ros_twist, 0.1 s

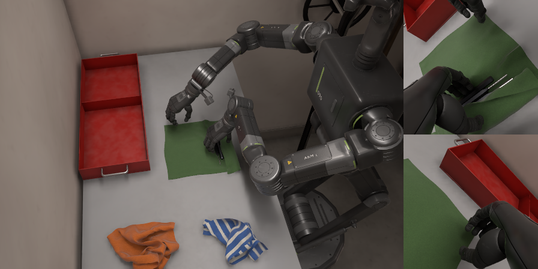R 518 -232 57, 0 0 -100, 99 17 0, 28, tips 15 25 124, 21 68 125, 4 68 126, -12 69 121, -28 70 110. L 378 -123 25, -23 1 -97, -97 5 23, 50, tips 15 -19 124, 21 -84 126, 4 -83 125, -13 -86 122, -28 -82 109. Base. Camera 622 759 1234, -12 -61 -79, -98 18 0

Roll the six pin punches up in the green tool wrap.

right_twist: {linear: {x: 0.000, y: 0.000, z: 0.000}, angular: {x: 0.00, y: 0.00, z: 0.00}}
right_gripper: {position: 0.028}
right_thumb: {thumb_x: 0.000, thumb_y: 0.000, thumb_z: 0.000}
right_index: {index_x: 0.000, index_y: 0.000, index_z: 0.000}
right_middle: {middle_x: 0.000, middle_y: 0.000, middle_z: 0.000}
right_ring: {ring_x: 0.000, ring_y: 0.000, ring_z: 0.000}
right_little: {little_x: 0.000, little_y: 0.000, little_z: 0.000}
left_twist: {linear: {x: 0.012, y: -0.002, z: 0.003}, angular: {x: 0.00, y: 0.18, z: 0.00}}
left_gripper: {position: 0.042}
left_thumb: {thumb_x: 0.001, thumb_y: -0.016, thumb_z: -0.005}
left_index: {index_x: 0.000, index_y: 0.000, index_z: 0.000}
left_middle: {middle_x: 0.000, middle_y: 0.011, middle_z: -0.005}
left_ring: {ring_x: 0.000, ring_y: 0.000, ring_z: 0.000}
left_little: {little_x: 0.000, little_y: 0.010, little_z: 0.000}
cmd_vel: {linear: {x: 0.000, y: 0.000}, angular: {z: 0.00}}
